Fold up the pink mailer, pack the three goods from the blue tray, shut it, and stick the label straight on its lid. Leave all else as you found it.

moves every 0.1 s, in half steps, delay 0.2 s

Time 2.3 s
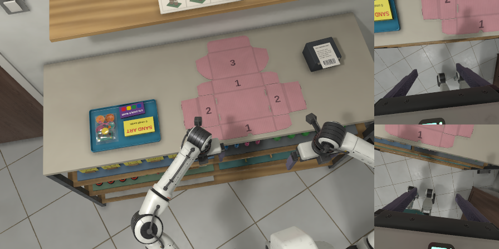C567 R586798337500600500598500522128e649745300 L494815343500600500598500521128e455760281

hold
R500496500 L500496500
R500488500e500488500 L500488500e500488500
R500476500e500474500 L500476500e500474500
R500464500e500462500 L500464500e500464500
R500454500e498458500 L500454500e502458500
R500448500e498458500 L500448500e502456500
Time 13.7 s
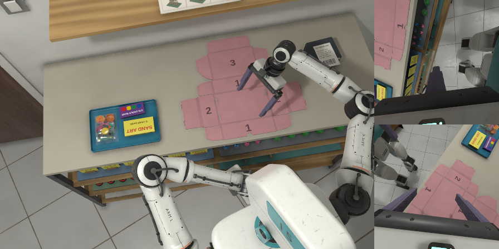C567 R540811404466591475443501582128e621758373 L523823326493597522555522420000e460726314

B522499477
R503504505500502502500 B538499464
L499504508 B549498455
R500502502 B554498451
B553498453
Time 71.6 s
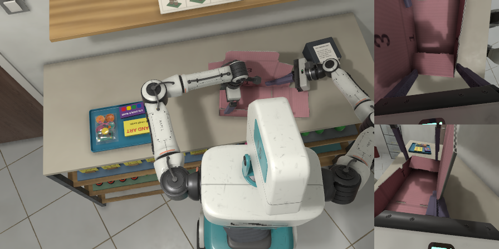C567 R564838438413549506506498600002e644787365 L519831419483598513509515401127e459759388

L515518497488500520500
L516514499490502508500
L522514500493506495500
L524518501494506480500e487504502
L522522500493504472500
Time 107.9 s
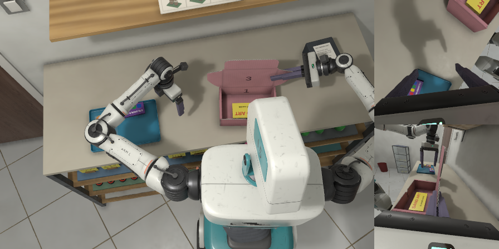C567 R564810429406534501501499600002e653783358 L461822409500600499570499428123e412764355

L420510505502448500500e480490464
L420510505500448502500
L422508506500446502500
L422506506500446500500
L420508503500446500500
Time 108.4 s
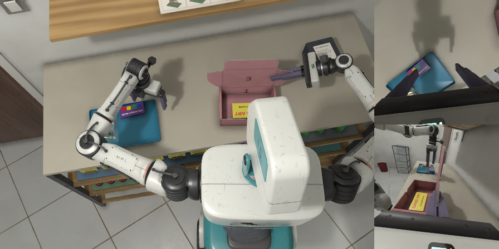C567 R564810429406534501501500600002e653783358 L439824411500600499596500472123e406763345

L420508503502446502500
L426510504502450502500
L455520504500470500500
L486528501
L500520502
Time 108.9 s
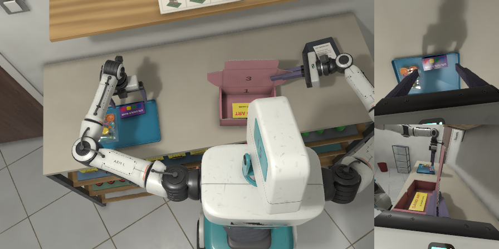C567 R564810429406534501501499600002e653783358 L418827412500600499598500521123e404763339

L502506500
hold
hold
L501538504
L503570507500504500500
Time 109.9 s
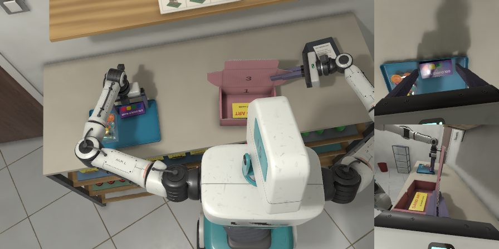C567 R564810429406534501501499600002e653783358 L418843413500600499598500520123e405767340

hold
hold
L500500500500500500497
hold
hold
hold
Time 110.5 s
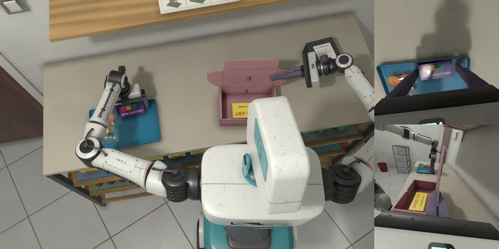C567 R564810429406534501501500600002e653783358 L418845413500600499598500520123e405768340

L500500500500500500497
hold
L500500500500500500497
hold
L500500500500500500497
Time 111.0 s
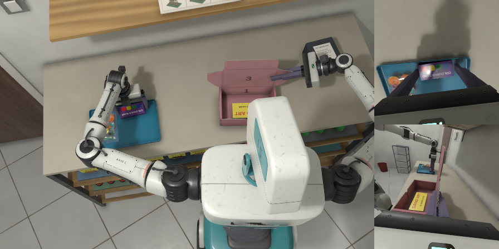C567 R564810429406534501501500600002e653783358 L418845413500600499598500520114e405768340

hold
L500498500500500500497
hold
L500498500502500500497
L500488500
L500474500500500500497
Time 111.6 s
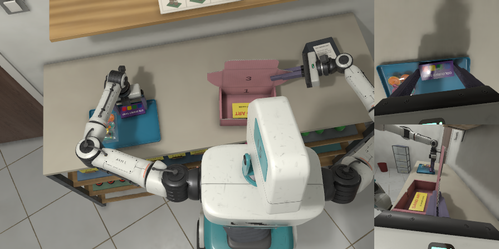C567 R564810429406534501501500600002e653783358 L418845413500600499598500520109e405768340

L500452500e498484500
L500438500e498476502
L500456500e498486498
hold
hold
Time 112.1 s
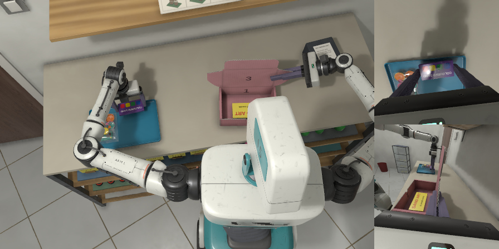C567 R564810429406534501501499600002e653782358 L418836413500600500598500520108e404765340

hold
L535468498500502500500
L568440495500504500500
L587440492500506502500
L593458491498508500500
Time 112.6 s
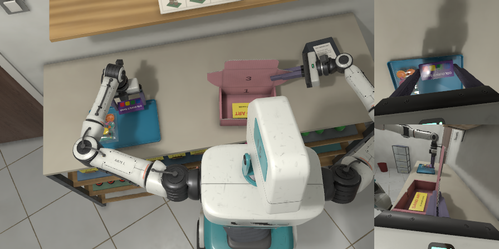C567 R564810429406534501501500600002e653782358 L421832413500600500598500519108e404764340

L599476492498508498500
L603490491500510500500
L605496491500510500500e522502543
L607496492498510498500e526496548
L608494490498510498500e533500553
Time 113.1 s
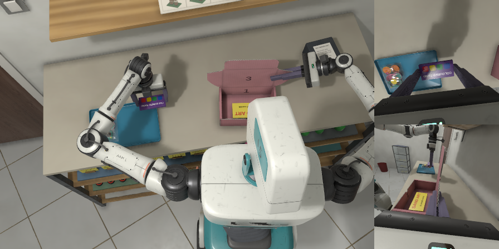C567 R564810429406534501501500600002e653782358 L447821411499600500599501512108e408764348

L606494489500510500500
L605494491500510500500
L607496494500510498500
L606498498
L606500502
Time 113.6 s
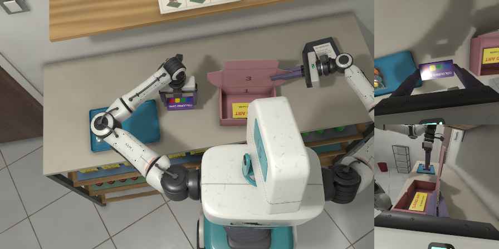C567 R564810429406534501501499600002e653783358 L476820408499600500600501503108e418764363

L607502504498502500500e574500559
L609504506e583496556
L607504506500500498500
L607502506
L606502508
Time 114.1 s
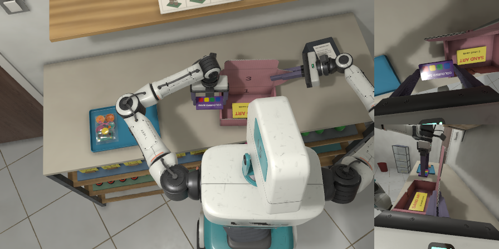C567 R564810429406534501501499600002e653782358 L506820408499600499600501499108e438765379

L607506506
L605510504
L597516502
L559526501
L520534500e512508500
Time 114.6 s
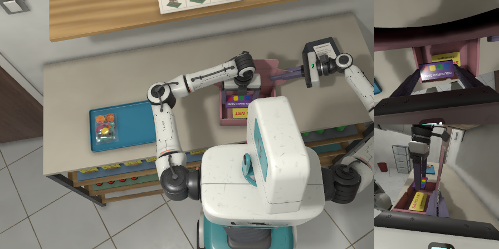C567 R564810429406534501501500600002e653783358 L535822409499600499600501500108e465766388

L500546500e494518497
L496556499e494526497
L498562500
L500558500
L500542500
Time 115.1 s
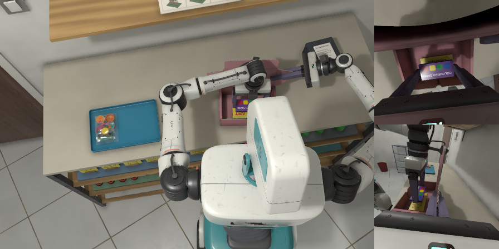C567 R564810429406534501501499600002e653782358 L543833409499600499600501500108e471770388

L500526500502500500512
L500512500
hold
hold
hold
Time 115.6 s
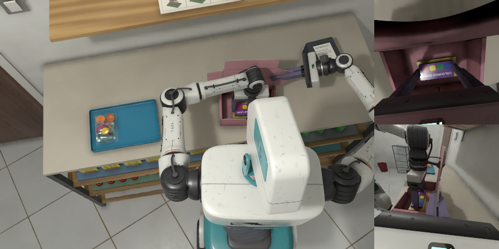C567 R564810429406534501501499600002e653783358 L543843409499600500600501500109e471775388

hold
hold
hold
L498448502
L494400501
L476400499
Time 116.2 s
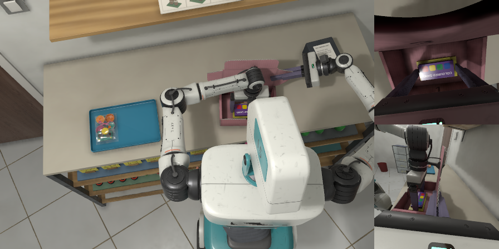C567 R564810429406534501501499600002e653783358 L542842409499600500600501500120e471775388

L450426497
L417454497498500500500e427474490
L393476494
L381488492
L379490492
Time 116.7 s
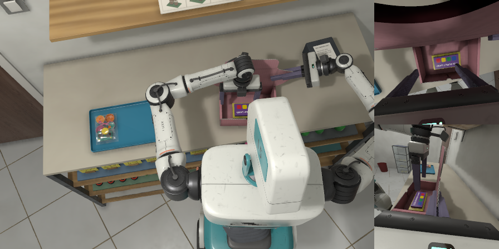C567 R564810429406534501501500600002e653783358 L529821408500600500600500500120e461765388

L379492492
L379494492500500502486
L378498489500498502500e411492434
L380500488e416492427
L381504484498496502500e423492422
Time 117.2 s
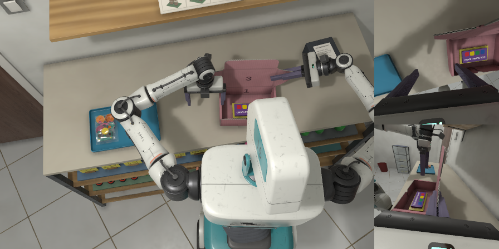C567 R564810429406534501501500600002e653783358 L495819407500600500600500500120e432765375

L379508481498496502500
L381508482500496502500
L381508482500494502500
L379508481500494502500
L379508483500496500500
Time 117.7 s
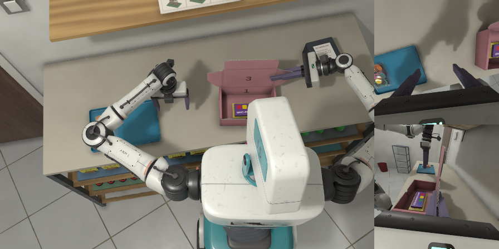C567 R564810429406534501501499600002e653783358 L462821402500600500600500503106e411764353

L381508484500496500500
L381508482500494502500
L381506482500494502500
L381506482500496502500
L379508481500496502500
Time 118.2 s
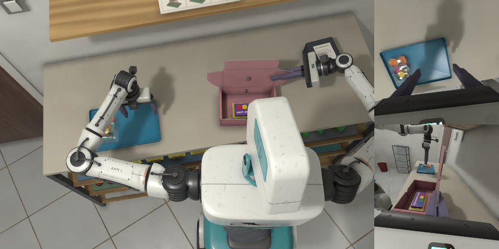C567 R564810429406534501501499600002e653783358 L429823398500600499600500508106e401762330

L379508481500496502500
L381508482502496502500
L389510483502494502500
L431520489
L478528498
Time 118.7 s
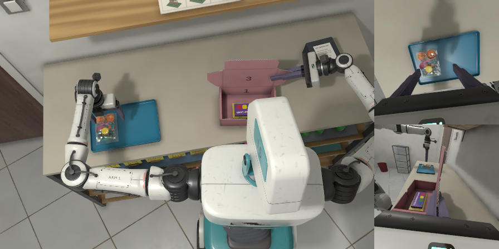C567 R564810429406534501501500600002e653783358 L396825393500600500599500512106e399759319

L500520502
hold
L502500500500500500500
L502500500
L502506500
L502536500
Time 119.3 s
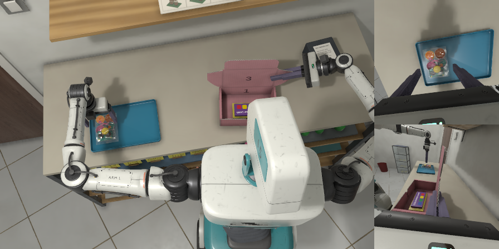C567 R564810429406534501501500600002e653783358 L390829392499600500599501513106e399759318

L502566500
L500562500
L500540500
L500530500
L500526500
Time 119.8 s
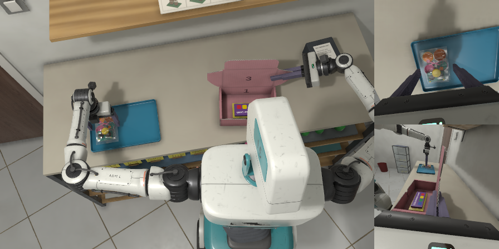C567 R564810429406534501501500600002e653783358 L391840392500600499599500513106e399760319

L500516500
hold
hold
L500500500500500500497
hold
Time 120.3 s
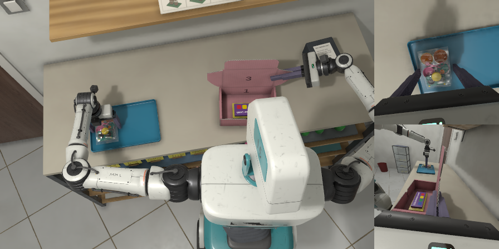C567 R564810429406534501501500600002e653783358 L391845392500600499599501513106e399761320

hold
L500500500500500500497
L500500500500500500497
L500500500500500500497
L500500500500500500497
L500500500500500500497
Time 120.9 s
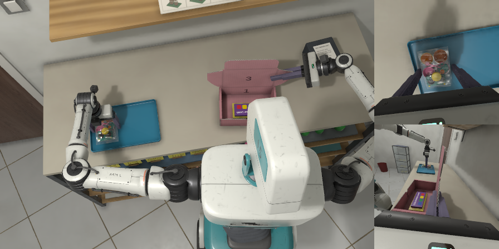C567 R564810429406534501501500600002e653783358 L391845392500600499599501513100e399761320

L500500500500500500497
L500500500500500500497
L500500500500500500497
L500500500500500500497
L500500500500500500497
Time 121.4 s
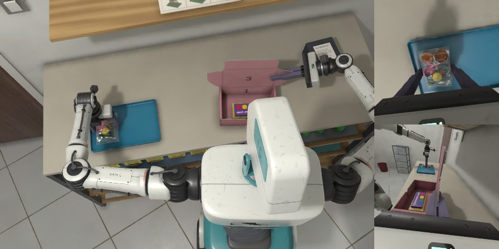C567 R564810429406534501501500600002e653783358 L391845392500600499599501513093e399761320

L500500500500500500497
L500500500500500500497
L500500500500500500497
L500500500500500500497
L500500500500500500497
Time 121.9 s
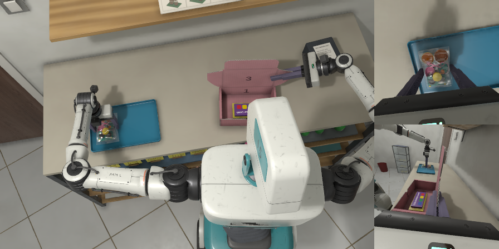C567 R564810429406534501501500600002e653783358 L391845392500600499599501513086e399761320

L500500500500500500497
L500500500500500500497
L500500500500500500497
L500500500500500500497
L500500498500500500497
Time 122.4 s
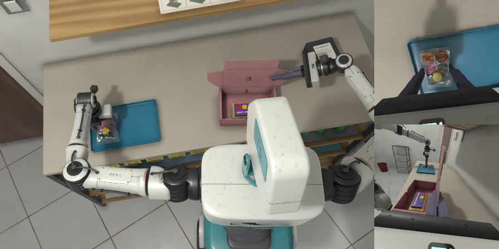C567 R564810429406534501501500600002e653783358 L391845392500600499599500513080e399761320

hold
L500500500500500500497
hold
L500500500500500500497
hold
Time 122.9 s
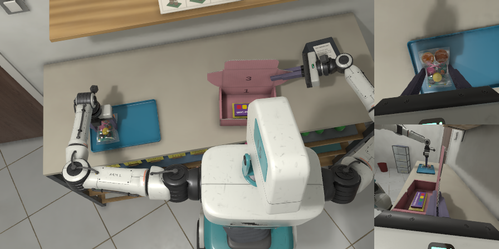C567 R564810429406534501501500600002e653783358 L391845392500600500599500513074e399761320

L500500500500500500497
hold
L500500500500500500497
hold
L500500500500500500497
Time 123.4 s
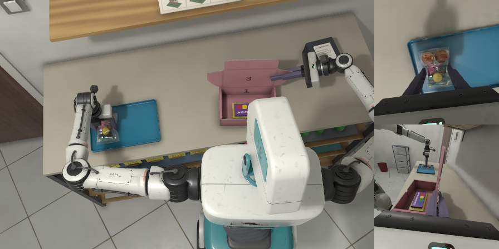C567 R564810429406534501501500600002e653783358 L391845392500600499599500513069e399761320

hold
L500500500500500500497
hold
L500500500500500500497
hold
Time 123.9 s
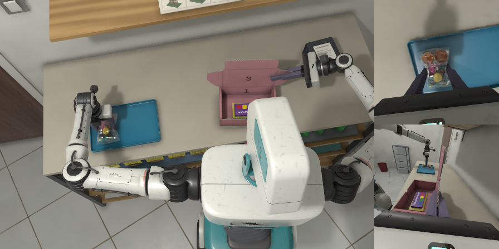C567 R564810429406534501501500600002e653783358 L391845392500600499599500513061e399761320

L500500500500500500497
hold
hold
L500498500
hold
L500500500
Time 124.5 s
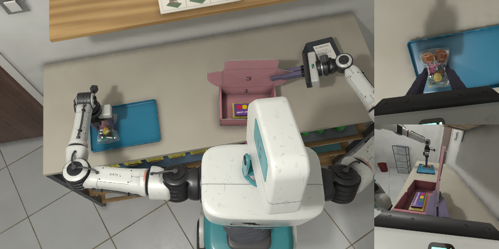C567 R564810429406534501501500600002e653783358 L391845392500600499599500513057e399761320

L500490500
L500454498
L500430498
L498452498
hold
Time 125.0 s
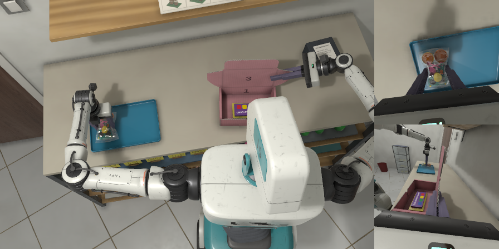C567 R564810429406534501501500600002e653783358 L391838392500600500599500513057e399760319

L500500500500500498500
hold
hold
hold
L533470506500512500500
L567442513500524500500
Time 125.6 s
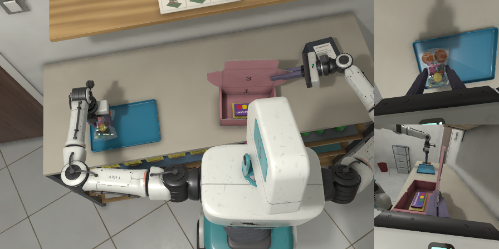C567 R564810429406534501501499600002e653783358 L391835392500600500599500513057e399760318

L583440514500534502500
L587458514500540500500
L591478515500544500500
L595492516500550500500
L597496516500552498500
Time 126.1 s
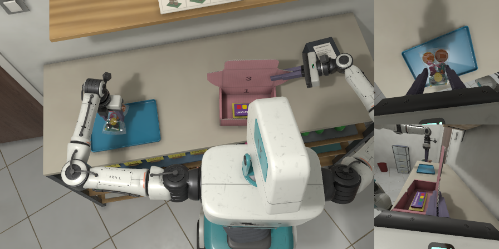C567 R564810429406534501501500600002e653783358 L408823395500600500599500489057e399760320

L597496516498552498500
L597498514498552500500
L599498517500550500500e514512556
L597496516500550498500e521508563
L597496516500552498500e525512564
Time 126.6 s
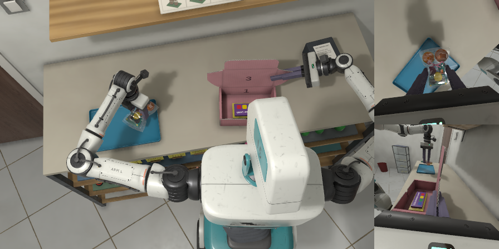C567 R564810429406534501501500600002e653783358 L434822399499600500583501444057e402763332

L597496514500552498500e530514567
L597498514500552500500e534508569
L597498516500550500500
L597496516500550500500
L597496516500550500500
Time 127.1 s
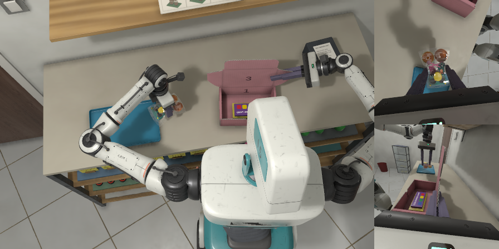C567 R564810429406534501501500600002e653783358 L461821403500600500546500411057e409766350

L597496516500548498500
L599498513500536498500
L602500511500520500500
L606502508500510500500
L606502508
